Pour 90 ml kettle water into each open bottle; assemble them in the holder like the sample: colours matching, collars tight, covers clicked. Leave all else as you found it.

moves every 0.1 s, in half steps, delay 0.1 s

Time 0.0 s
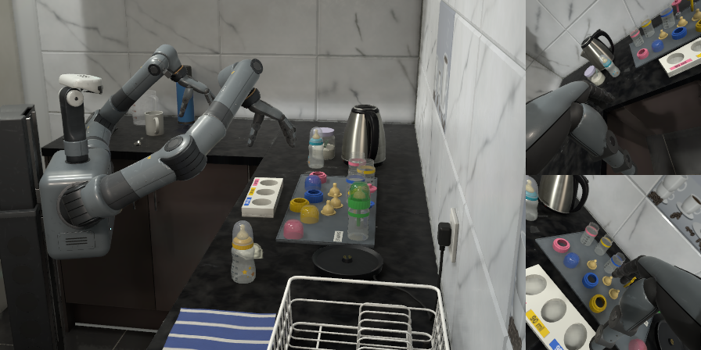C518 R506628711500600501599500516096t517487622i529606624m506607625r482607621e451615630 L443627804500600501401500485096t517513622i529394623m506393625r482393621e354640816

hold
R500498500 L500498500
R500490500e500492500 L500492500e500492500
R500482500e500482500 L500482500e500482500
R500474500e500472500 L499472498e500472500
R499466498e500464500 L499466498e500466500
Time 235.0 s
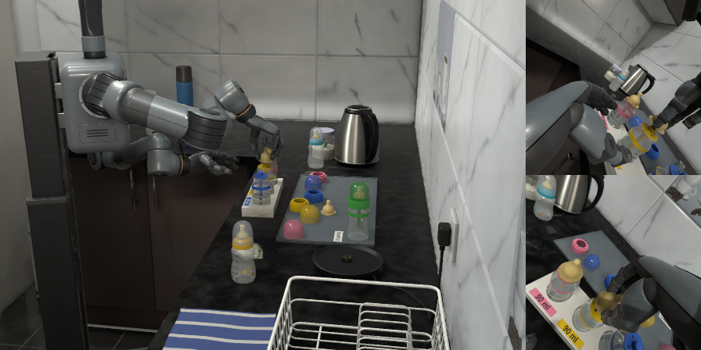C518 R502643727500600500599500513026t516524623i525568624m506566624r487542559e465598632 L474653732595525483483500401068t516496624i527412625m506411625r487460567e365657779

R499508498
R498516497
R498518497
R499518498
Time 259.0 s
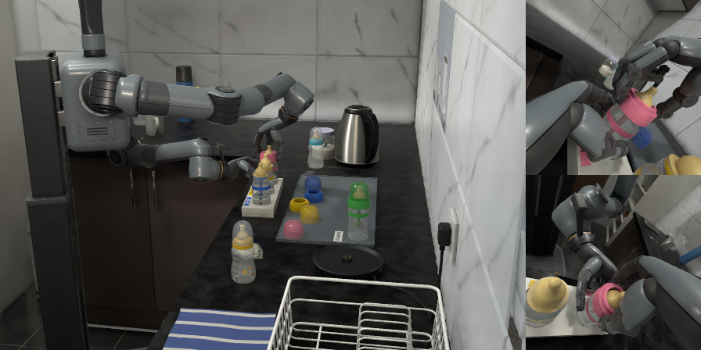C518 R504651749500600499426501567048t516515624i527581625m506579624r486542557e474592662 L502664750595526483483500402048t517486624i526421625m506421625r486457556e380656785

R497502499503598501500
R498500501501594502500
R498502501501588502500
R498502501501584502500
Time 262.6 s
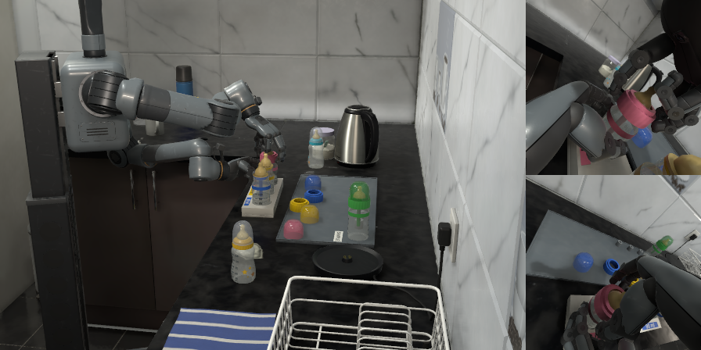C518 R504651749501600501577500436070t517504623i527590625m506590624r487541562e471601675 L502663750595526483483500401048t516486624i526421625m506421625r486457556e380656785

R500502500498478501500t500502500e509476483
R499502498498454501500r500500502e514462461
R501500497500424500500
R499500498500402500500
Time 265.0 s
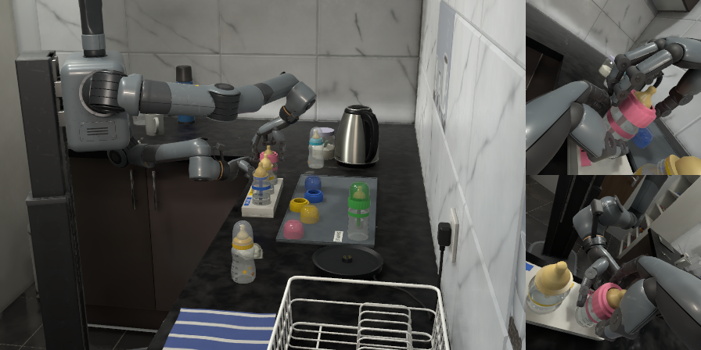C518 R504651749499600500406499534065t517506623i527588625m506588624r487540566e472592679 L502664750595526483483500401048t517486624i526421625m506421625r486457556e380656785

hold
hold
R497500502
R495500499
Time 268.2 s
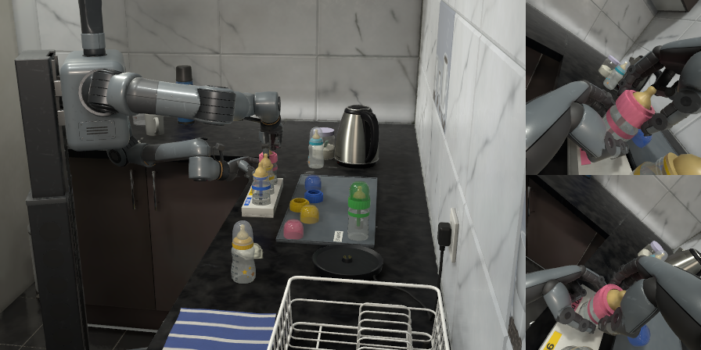C518 R504651749499600500531501595049t515513624i526578625m506578625r487542557e471586641 L502663750595525483482500402048t516486624i526421625m506421625r486457556e380656785

R498504501500592500500t507543486r500501499
R498504501500596500500
R498504501498598501500
R499504503498600501500
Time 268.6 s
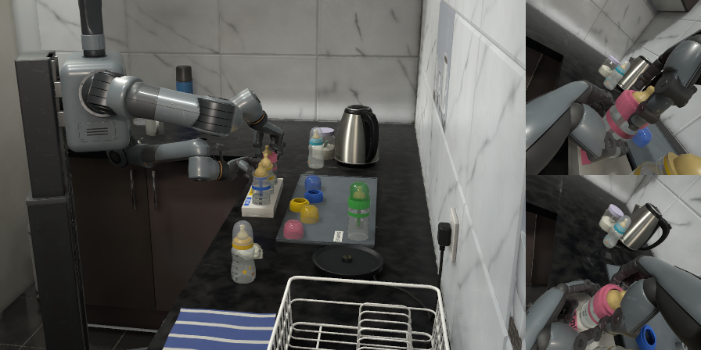C518 R504651749500600501588500547049t515513623i526578625m506578625r486543556e471595646 L502663750595525483483500402048t516486624i526421625m506422625r486457556e380656785

R499504503498600501500e510526583
R498504501497598502500
R498502501497600502500t508543487i498476494
R499502503498600501500e493524597
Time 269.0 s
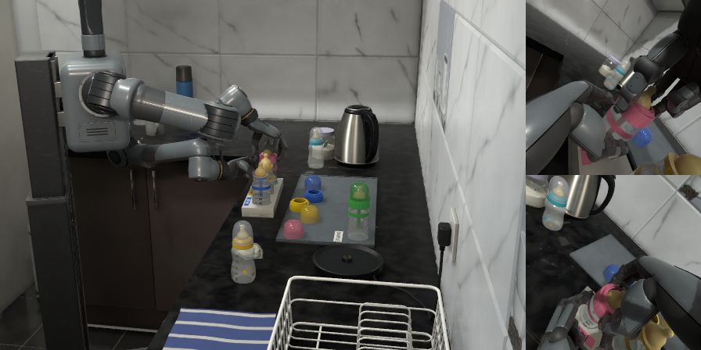C518 R504651749500600501599500484049t516513623i526579625m506578625r486543556e472601663 L502664750595526483483500402048t516486624i526421625m506422625r486457556e380656785

R498504501498592501500e498490590
R498502501497558502500
hold
R498502501498504501500
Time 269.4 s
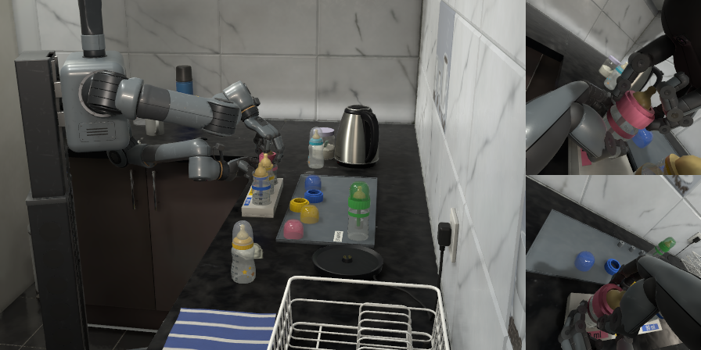C518 R504652749500600501577500436049t518513624i526579625m506578625r486543556e471600675 L502664750595526483483500401048t517486624i526421625m506422625r486457556e380656785

hold
hold
Rt503533492i498482496m500483495
Rt501512499i499494499m500494499
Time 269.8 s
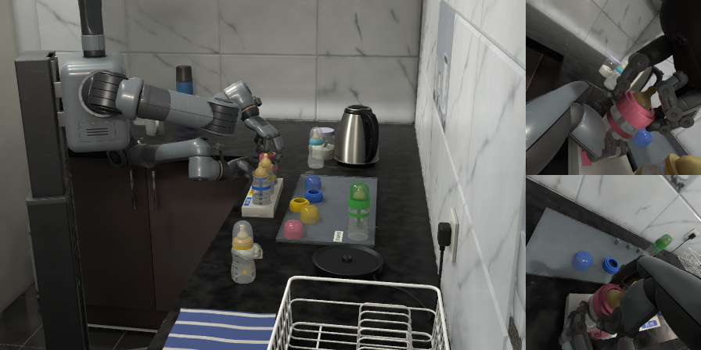C518 R504652749500600500577500436049t518513624i526579625m506578625r486543556e471600675 L502664750595526483483500401048t516486624i526421625m506422625r486457556e380656785

Rt500499500i500501500m500501500
Rt500499500i500501500m500501500
Rt500498500i500501500m500501500
Rt500498500i500501500m500501500
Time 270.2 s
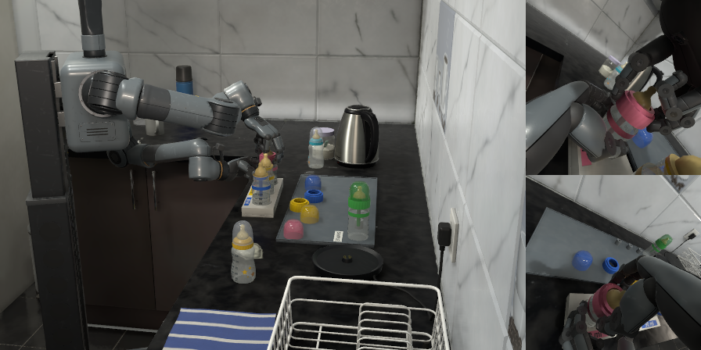C518 R503652749500600500577500436054t518511624i527582625m506581625r486543556e471600675 L502664750595526483483500401048t516486624i526421625m506421625r486457556e380656785

Rt500494500i500504500m500504500r500499502
Rt499493500i501510500m500510500r500499505
Rt499496500i501509500m500510500r500499505
Rt499499500i500503500m500504500r500499505
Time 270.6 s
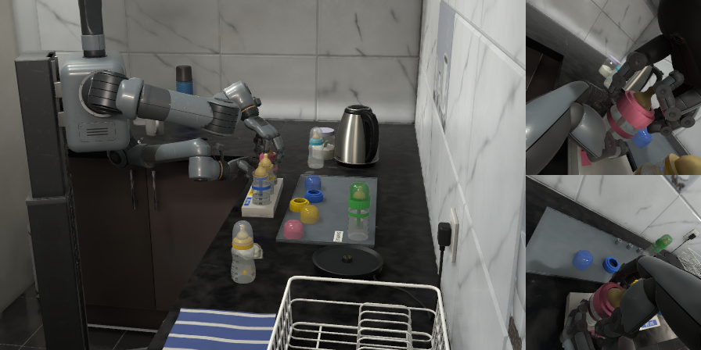C518 R503652749500600500577500436069t518504624i528591625m506590625r487542560e471601675 L502664750595526483483500401048t516486624i526421625m506422625r486457556e380656785

R502500499500496500500t499501500i500497500m500498500r500499505e504488495
R500500500500476500500r500499505e511466479
R499498498500452500500t500501500e514458461
R501498497500424500500
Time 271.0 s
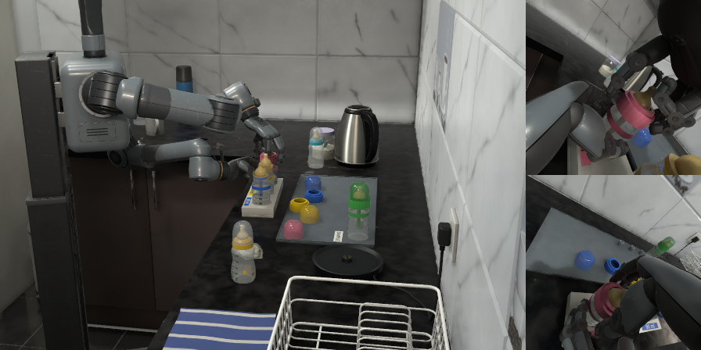C518 R503652749500600500584500446066t517505624i527588625m506588625r487541566e473595671 L502664750595526483483500401048t516486624i526421625m506422625r486457556e380656785

R499500498500402500500
R497500499500392500500
R497500499503390501500
R499500498503390501500
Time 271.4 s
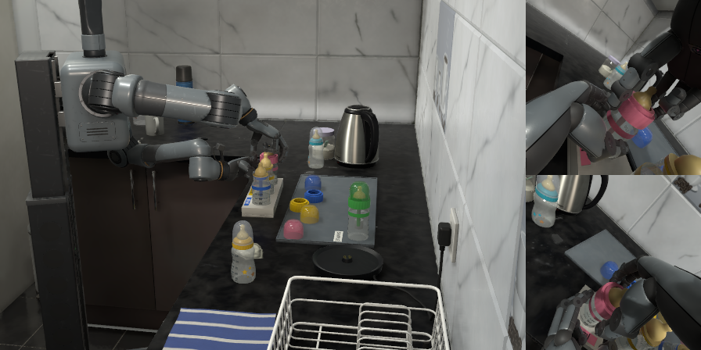C518 R503652749500600499597501525066t517505624i527588625m506588625r487541566e473590652 L502664750595526483483500402048t516486624i526421625m506422625r486457556e380656785

R499498498502392499500e487470433
R500498500502398499500
R500498500503404501500
R503498501503414501500
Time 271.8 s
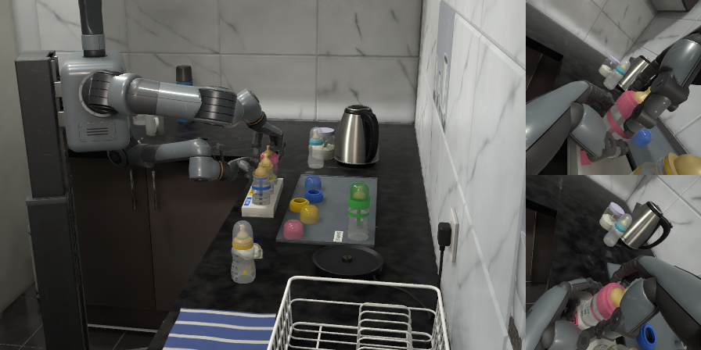C518 R503652749500600499560501580066t517505624i527588625m506588625r487541566e471583642 L502664750595526483483500402048t516486624i526421625m506422625r486457556e380656785

R505496501502424499500
R504498500500428500500 Lt506456485i498524495
R504498502500426500500e506524522
R502498503499420498500e506568534
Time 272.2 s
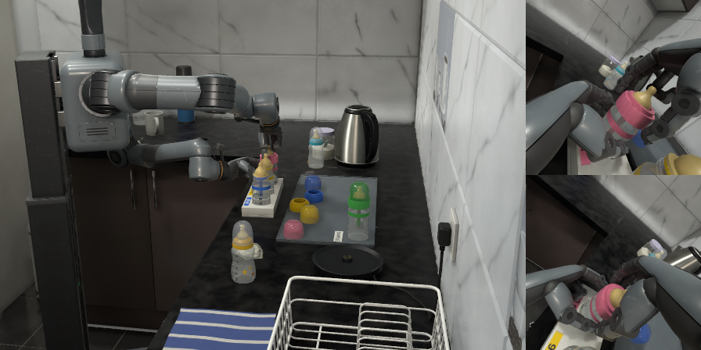C518 R504652749500600499499501600066t517505624i527588625m506588625r487541566e472581646 L502664750595526483483500401048t517486624i526421625m506422625r486457556e380656785

R500500500500414500500
R500500500500406500500
R501500502499396498500
R501500502499390498500
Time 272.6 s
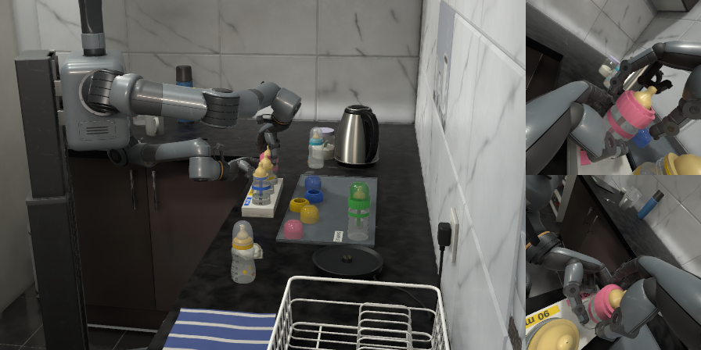C518 R504652749500600500443500582066t517505624i527588625m506588625r487541566e474591661 L502664750595526483483500401048t517486624i526421625m506421625r486457556e380655785

R501500502497394499500
R500498500497430499500
R500498500
hold
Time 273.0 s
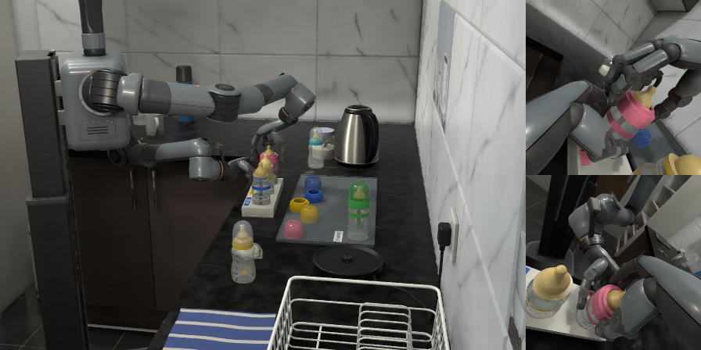C518 R503652749499600500406499534066t517505624i527588625m506588625r487541566e472591678 L502664751595526483483500401048t517486624i526421625m506422625r486457556e380655785

R501500497499500498500
Rt500502500i500498500m500498500
Rt500505500i500495500m500495500
hold
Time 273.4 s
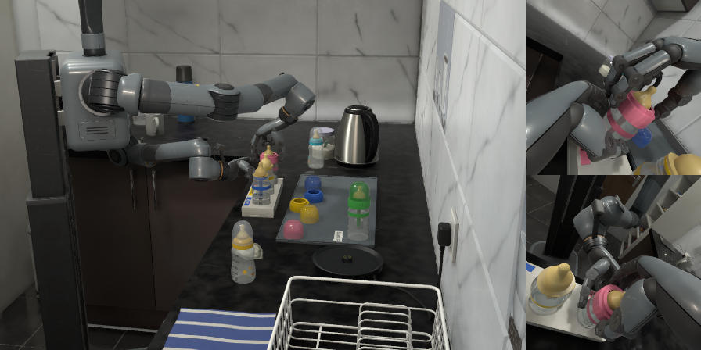C518 R503652749500600500406500534064t517506624i527587625m506587625r487541566e472591678 L502664750595526483483500401048t517486624i526421625m506422625r486457556e380655785

Rt500504500i500495500m500495500
Rt500499500i500495500m500495500
Rt500499500i500495500m500495500
R500500500i500495500m500494500
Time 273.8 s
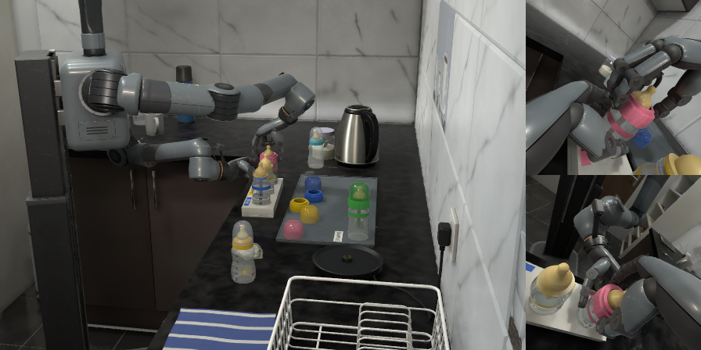C518 R503652749500600500406500534055t517508624i527580625m506580625r487541566e472591678 L502664750595526483483500401048t517486624i526421625m506421625r486457556e380655785

Ri500495500m500499500
Rt500507500i500497500m500497499
Rt501525497i499491498m500490497r500500498
Rt503539491i499483496m500482494r500500497
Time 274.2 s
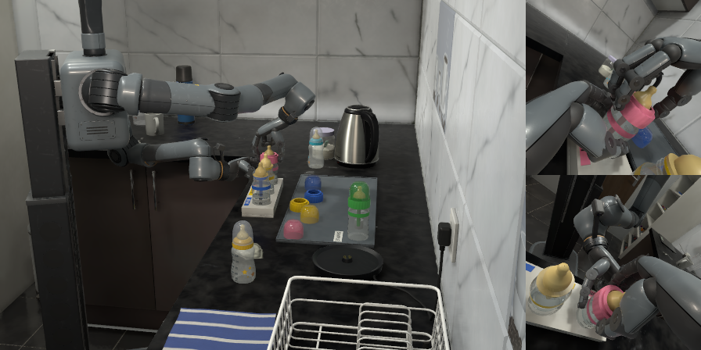C518 R503652749500600500406500534052t517509624i526577625m506578625r487541566e472591678 L502664750595526483483500401048t517486624i526421625m506421625r486457556e380655785

Rt504543488i498479495m500479493r500500497
R500498500500502500500t504544487i498477494m500477492r500500497
R500500500500514500500r500500497
R500502500500530500500r500500497
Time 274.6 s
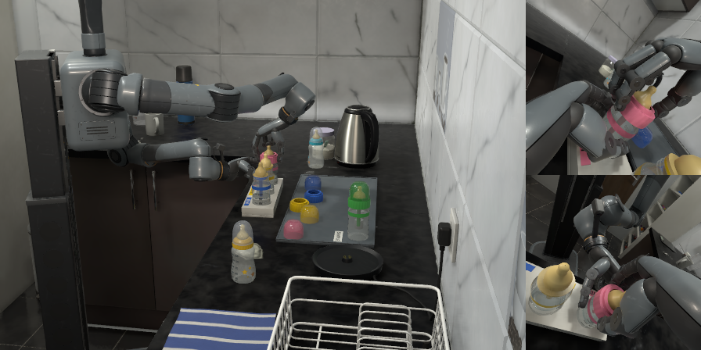C518 R504652749500600500408500538049t516512624i526577624m506578624r487541562e472592677 L502664750595526483483500401048t517485624i526421625m506421625r486457556e380655785

R499504498500560500500r500500497e508502425
R499504498501588502500
R499504498501602502500i498477495r500501497e497494387
R499504498503604501500
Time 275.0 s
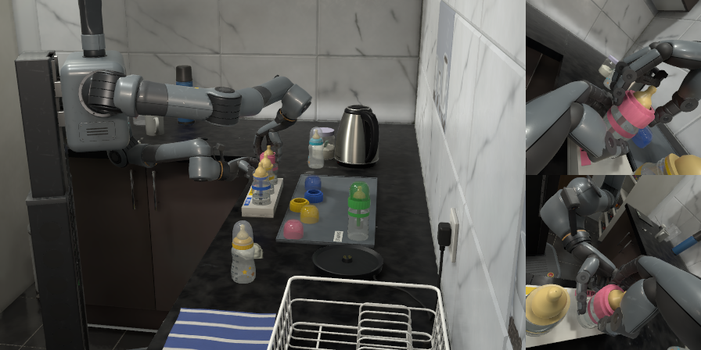C518 R504652749500600499435501576049t515512624i526577624m506578624r487541559e473591658 L502664750595526483483500402048t517485624i526421625m506421625r486457556e380656785

R497504499503596501500e490472417
R497504499501586502500t506543487m500476492r500501499
R499504498501582502500
R497504499501578502500e491494466
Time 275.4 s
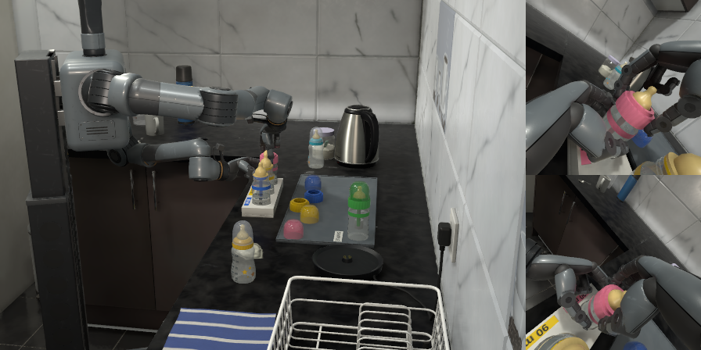C518 R504652749500600499499501600049t515512624i526577625m506578625r487542557e472585644 L502664750595526483482500402048t517486624i526421625m506421625r486457556e380655785

R496504498501578502500
R497504499503570501500
R497504499502558499500
R497504499500548500500
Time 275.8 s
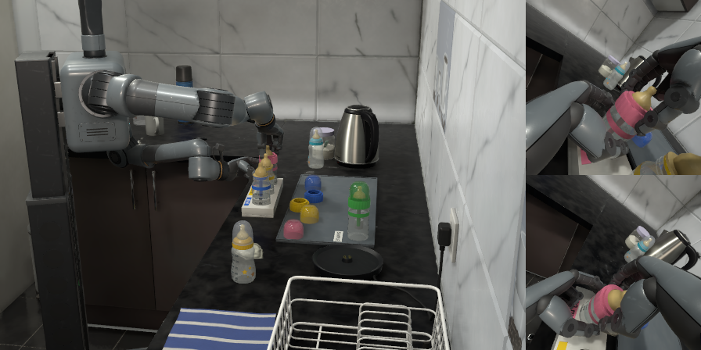C518 R504652749500600500550500587049t515512623i526577625m506578625r486542557e470589641 L502663750595526483482500402048t516486624i526421625m506422625r486457556e380656785

R498504501498546501500
R498504501498548501500t508543487
R497504499498548501500
R497506499498546501500
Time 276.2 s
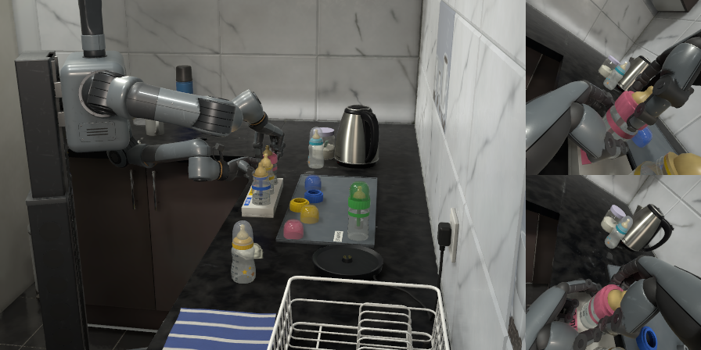C518 R504652749500600500580500561049t517512624i526577625m506578624r486542557e470594644 L502663750595526483482500402048t516486624i526422625m506422625r486457556e380656785

R497506499498546501500
R497506499498548501500e505512532
R498506501498548501500
R498506501498550501500
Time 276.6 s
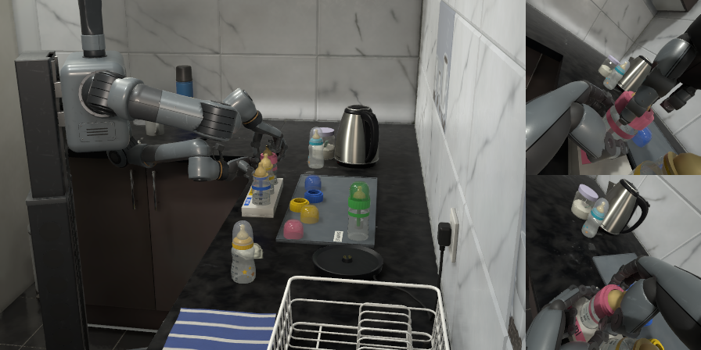C518 R504652749500600501594500535049t514513623i526577625m506578625r486542557e471597650 L502663750595525482482500402048t516486623i526422625m506421625r486457556e380656786

R497506499498550501500
R497506499498542501500
R497506499498530501500t513543487i498477494
R499506498498522501500
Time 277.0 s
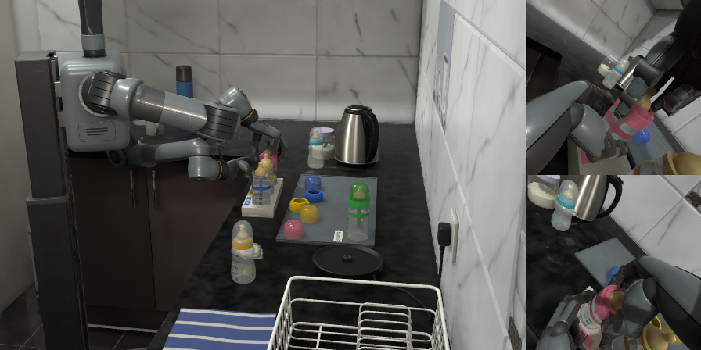C518 R504652749501600501600499506048t509513623i526576625m506579625r486542557e472600656 L502663750595525481481500402048t515485623i526421625m506421625r486457556e380656786

R500500500500494500500 L500500500500500500500
Rt518543487m500474492
hold
hold
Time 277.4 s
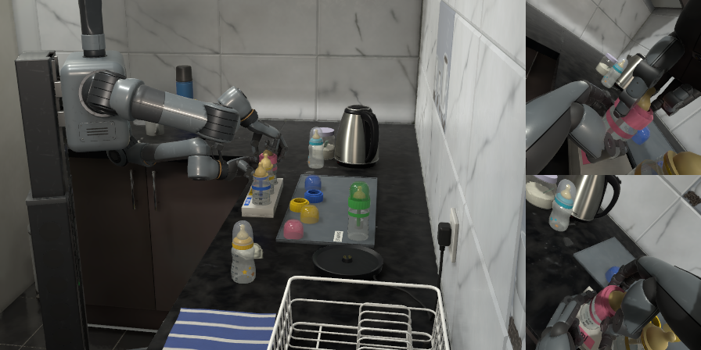C518 R504652749501600501600499509048t513512623i526576625m506578625r486542557e471599655 L502663749594525479479500402048t515485623i526421625m506420626r486457556e379655787

hold
R499498503500490500500t509526496i499487498m500486497 Lt504475495i499514498m500514496
R498496501500476500500t501502500i500499500m500498500 Lt500498500i500501500m500501500
R499496498500482500500t499499500i500501500m500501500 Lt500501500i500499500m500499500
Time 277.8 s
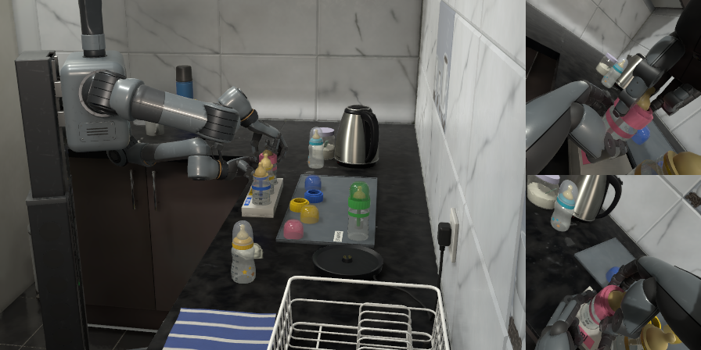C518 R504652749501600501599499516050t514512624i526577625m506578625r486542557e471599653 L502663750595525479479500402049t516485623i527420625m506420626r486457556e379655787

R500498500t498499500i500501500m500502500 Lt500501500i500499500m500499500
Rt499499500i500501500m500502500 Lt500501500i500498500m500498500
R499496503t500499500i500502500m500502500 L498500501t500502500i500498500m500498500
R500486500t501494499i501507499m500507499r500499503 L484496505t500508499i501493499m500493499r500501503
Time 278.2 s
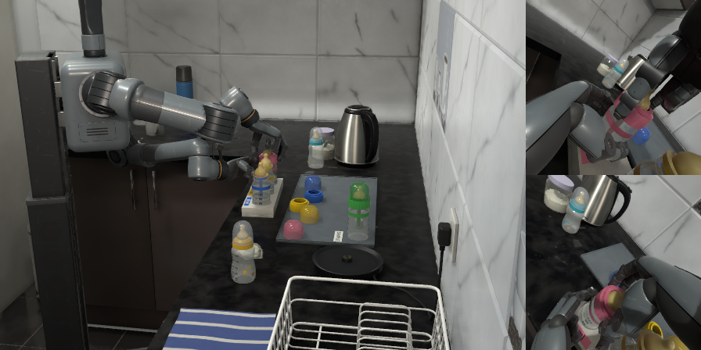C518 R504652749501600501598499521055t513509624i526579625m506581625r486542557e471599652 L502663750595525481480500402054t516488623i527418625m506418626r486457556e380656786

R501472497t503492500i501512500m500512500r500499505 L467492508t501508500i501493499r500501505
R500456496r500499505e505474497 L451486511t501504500i500496499m500497499r500501505
R500444493t502497500m500505500r500499506 L441484510i500501500r500501505
R512440474t501500500i500501500m500499500r500499505 L448486492500498500500r500501505
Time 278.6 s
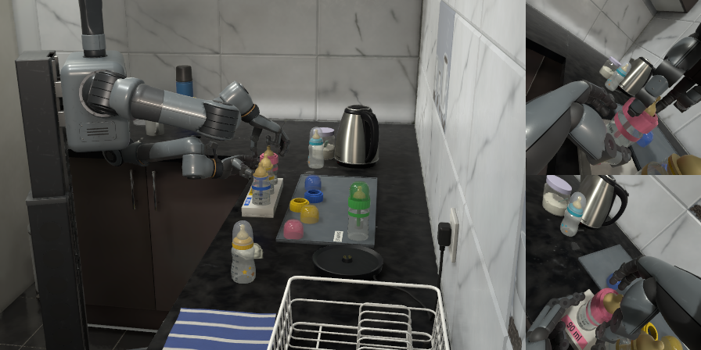C518 R504643749501600501598499521074t516501623i528591625m506593625r487541563e472594651 L492661752595526481480500402066t516495623i527412624m506412625r487458562e371655790

R526442449t501501500 L461492467m500501500r500501504
R534460425m500499500r500500502 L481496446502496499500t500499500
R540482412498498501500e478476425 L492502432
R544496410 L497504429500496500500
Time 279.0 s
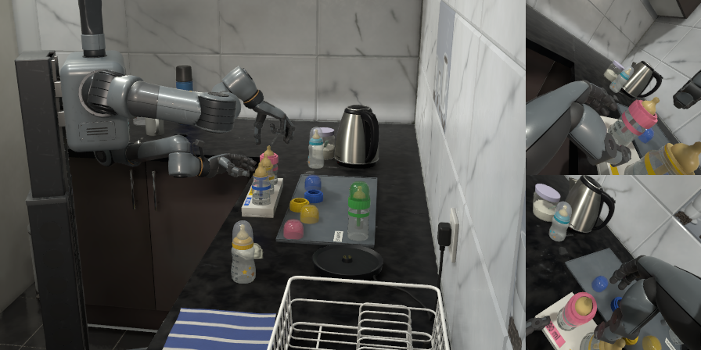C518 R510634737501600501598499521073t517502623i528591625m506591625r487540566e469589638 L487660744595526483482500402065t516494623i527413625m506413625r487459566e370656783

R543498413 L497504434r500500501
R540498412 L498502447500498500500
R540500412 L498500462
R541514417498500501500 L499500479e510502489
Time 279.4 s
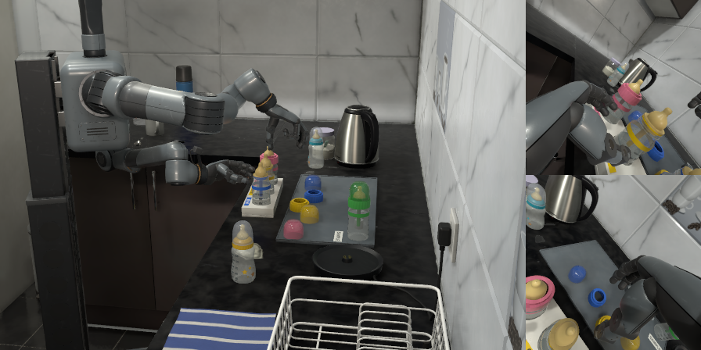C518 R519634717500600500598499522073t517502623i528591625m506591625r487540567e462586624 L486661731596526485485500401064t516494623i527413625m506413625r487459567e373657774

R536532424 L500500493e507500500
R527560448
R513582476e489526490 L499502503
R504598491500500500500e496538500
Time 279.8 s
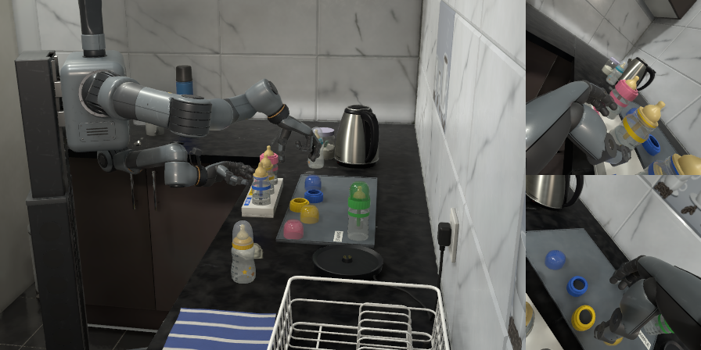C518 R526643704500600500598500522073t517502623i528591625m506591625r487540567e457589618 L486661729595526485484500401064t516494623i527413625m506413625r487459567e374657774

R500594500e500540507
R500578500
R500554500
R498530501
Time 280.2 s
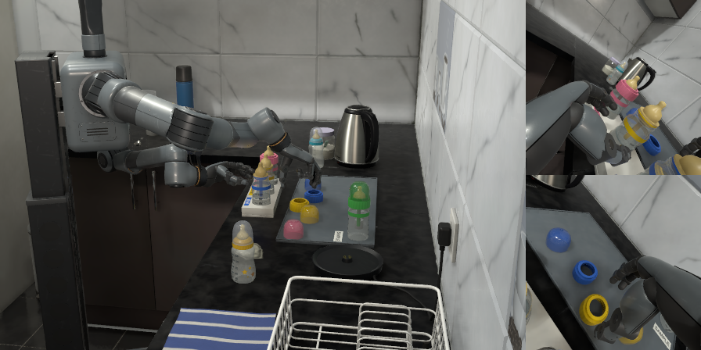C518 R526662703500600500598500522073t517502623i528591625m506591625r487540567e457596620 L486661729595526485484500401064t516494623i527413625m506413625r487459567e374657774

hold
R500498500
hold
hold
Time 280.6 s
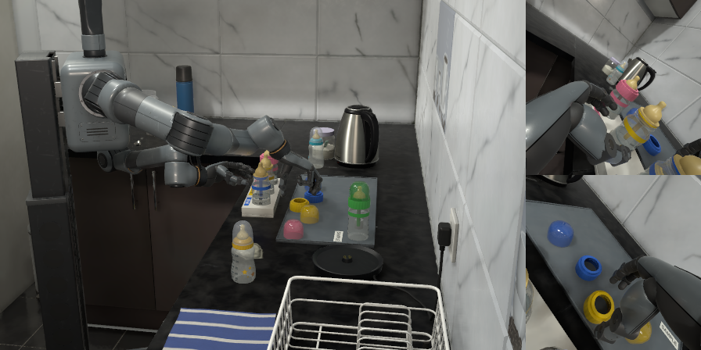C518 R526664703500600500598500522073t517502623i528591625m506591625r487540567e457597620 L486661729595526485484500401064t516494623i527413625m506413625r487459567e374657774

hold
R507518503 L514500503
R512538504 L527502507
R509546504 L539506502
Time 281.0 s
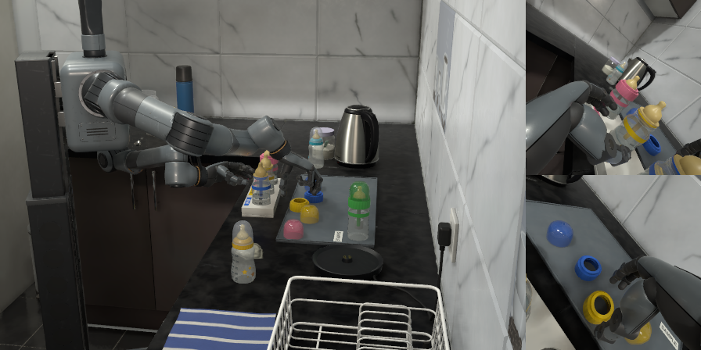C518 R527667703500600500598500522073t517502623i528591625m506591625r487540567e458599621 L488661730596526485485500401064t516494623i527413625m506413625r487459567e376657774

R503542501503500501500 L544510495
R500530500 L540510492
R499518498 L530508491
L523506495
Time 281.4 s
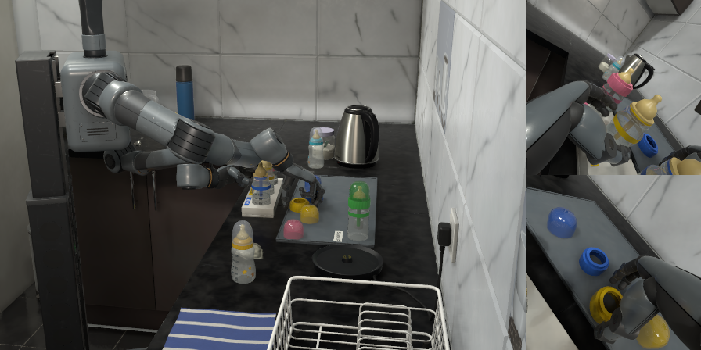C518 R528674704499600501598500522073t517502623i528591625m506591625r487540567e457603622 L497663729596526485485500401064t516494623i527413625m506413625r487459567e382657770

R500504500 L515504498
R500502500
L502500499
Rt500501500
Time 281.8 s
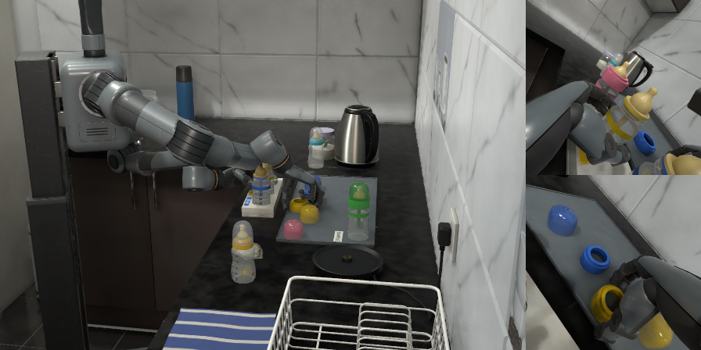C518 R527675703500600501598500522073t517502623i528591625m506591625r487540567e457603622 L500664728596526485484500401064t516494623i527413625m506413625r487459567e384657769

hold
Rt500504500i500498500m500497500 Lt500495501i500503500m500503500
Rt500506500i500496500m500495500 Lt500493501i500505500m500505500
Rt500506500 Lt500494500i500505500m500505500
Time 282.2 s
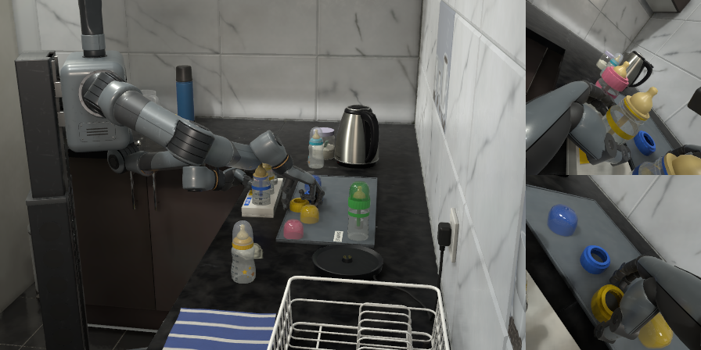C518 R527675703500600501598500522070t517503623i527590625m506591625r487540567e457603622 L500664728596526485484500401060t516491624i527415625m506415625r487459567e384657769

Rt500506500i500496500m500495500 Lt500501500i500505500m500505500
Rt500506500i500496500m500495500 Li500505500m500505500
Rt500506500i500496500m500495500 Li500505500m500500499
Rt500501500i500496500m500495500 Li500505500m500498500
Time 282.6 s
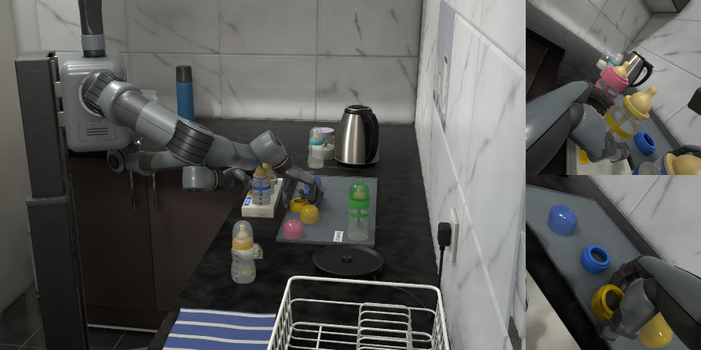C518 R527675703500600501598500522061t516507623i527584625m506585625r487540567e457603622 L499664728596526485484500401054t516491624i526421625m506420625r487459567e384657769

Ri500496500m500495500 Lt501496500i500501500m500502500
Ri500496500m500495500 Lt501486499i500505499m500508499r500500498
Ri500495500m500495500 Lt501477497i499509498m500512497r500500497
Ri500495500m500495500 Lt501476496i499512498m500511497r500500497
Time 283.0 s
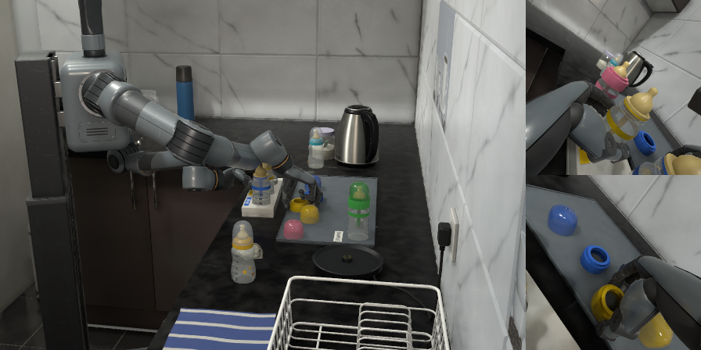C518 R527675703500600501598500522057t517506623i526579625m506579625r487540567e457603622 L500664728595526485484500401050t517489624i526423624m506422624r487459565e384657769

Ri499495500m500495500 Lt502475496i499513498m500513497r500500497
Ri500498500m500495500 Lr500500497
Rm500495500 Lr500500497
Rm500495500 Lr500500497
